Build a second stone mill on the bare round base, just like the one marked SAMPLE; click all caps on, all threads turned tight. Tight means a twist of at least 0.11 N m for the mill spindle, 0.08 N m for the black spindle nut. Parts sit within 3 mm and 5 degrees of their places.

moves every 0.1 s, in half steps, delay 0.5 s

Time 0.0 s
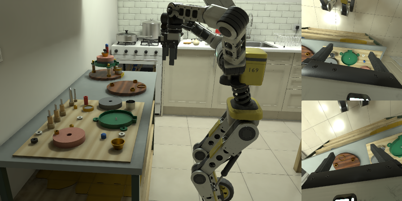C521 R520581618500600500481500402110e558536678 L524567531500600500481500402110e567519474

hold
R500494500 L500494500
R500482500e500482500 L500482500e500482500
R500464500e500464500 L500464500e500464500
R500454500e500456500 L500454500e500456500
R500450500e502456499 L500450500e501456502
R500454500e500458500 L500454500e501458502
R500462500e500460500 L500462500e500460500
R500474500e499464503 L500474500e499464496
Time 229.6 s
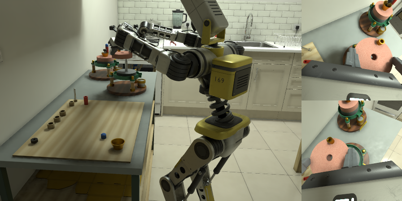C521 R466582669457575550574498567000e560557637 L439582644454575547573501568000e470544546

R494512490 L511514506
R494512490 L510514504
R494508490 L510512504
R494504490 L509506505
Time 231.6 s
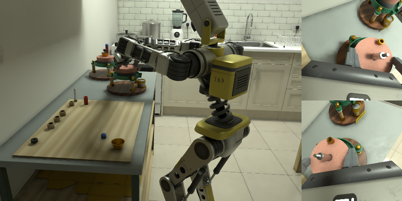C521 R471607673456574550574498568000e567570643 L444607648454575548573501569000e470554550

R500460478497494497500 L501452476497498497540
R500468451496486495500 L505450448494496496540
R499478421493478492500 L511452418493494492540
R501490405491474488500 L512458401492492490513e471456421
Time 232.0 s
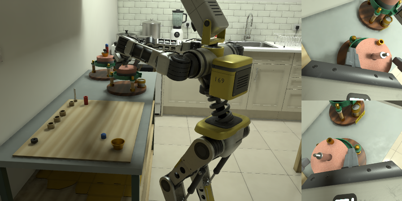C521 R472604673455574549573500568000e569569644 L444604647455574549573500568000e469552548

R501498405491474488500 L513466396489492489500e477462419
R501504422492480490500 L514472393489492489500e478472418
R501506442494484491500 L515476391489492489500e482478417
R500504461496490495500 L515476391489492487500
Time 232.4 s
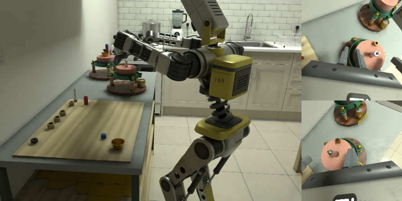C521 R472596667453576545569500572000e569565644 L444594641455576547572500569038e467546543

R501502480497494497500 L515478391489492487500
R500500494 L515476391489492487500
R499500498 L516476388489492487500
L517476390489492487500e504498417
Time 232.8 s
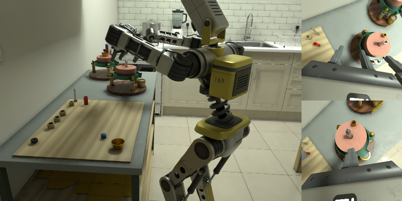C521 R472595648453582532555500583000e568564643 L447585619458582539568500573051e461538525

L515478391489492487500e507502420
L516482393489492487500e508510422
L515484397491492488500
L512492416492492490500
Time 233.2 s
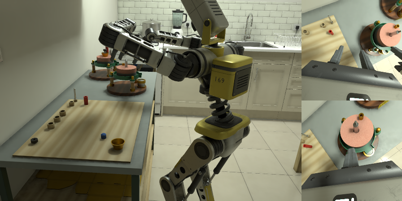C521 R472595643453584528551500586000e567564642 L450580595464588531564500577051e458536507

L507498437493494492500
L504504462
L503508481
L502506493499500498500
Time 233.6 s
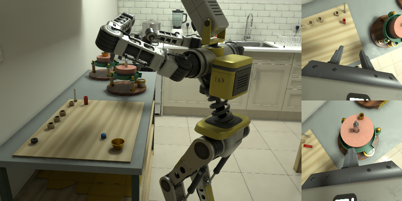C521 R472595643453584527551500586000e567563642 L453575571470593522560500580051e459537489

hold
hold
hold
B500500502
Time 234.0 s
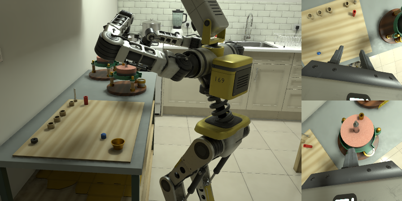C521 R472595643453584527551500586000e567563642 L455574557474595518556500583051e461542478

B500500508
B500500517
B500500527
R499500498 L499500498 B500500536
B500500544
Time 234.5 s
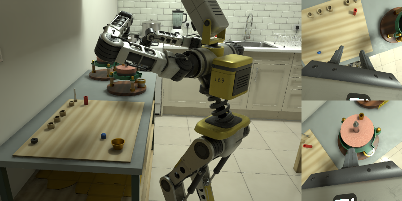C521 R472595643453584528551500586000e567563642 L455575556475595517556500583051e461542477

R499500498 B500500551
L499500498 B500500558
R499498498 B500500564
B500500569
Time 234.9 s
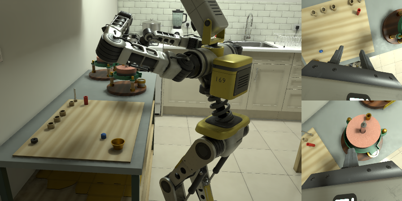C521 R467595638452584525547500588000e561563642 L454575550474595516552500585051e463542472

R499500498 B500500573
B500500577
L502500499500498500500 B500500579
B500500581
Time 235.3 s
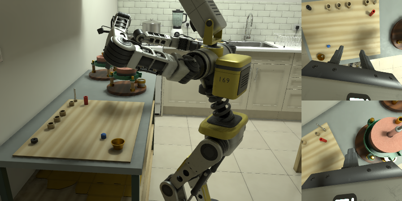C521 R452595620449584518533500595000e545563638 L453575531472595512539500592051e474542455

B500500581
B500500580
B500500578
B500500575
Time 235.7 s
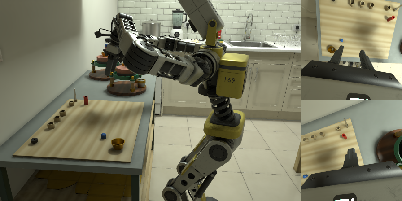C521 R435595590446584506511500599000e522563629 L456575504470595506518500598051e493542435

B500500571
B500500567
B500500561
B500500554
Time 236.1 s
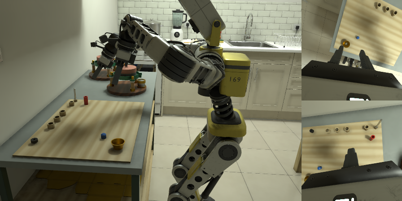C521 R426595554446584493486500599000e500563613 L467575476469595498492500600051e520542418

L498500501 B500500547
B500500540
R499500503 B500500531
B500500522
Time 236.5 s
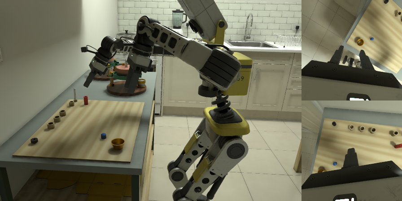C521 R425595521449584481465500594000e484563594 L482575453471595491471500596051e546542408

L499500503 B500500513
R499500503 L499500503499502498500
hold
L498500501500500500500
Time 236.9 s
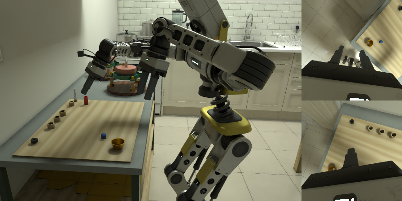C521 R428595497453584473451500587000e475563578 L495575439472595487456500590051e567542405

hold
hold
hold
R506492498502498499500
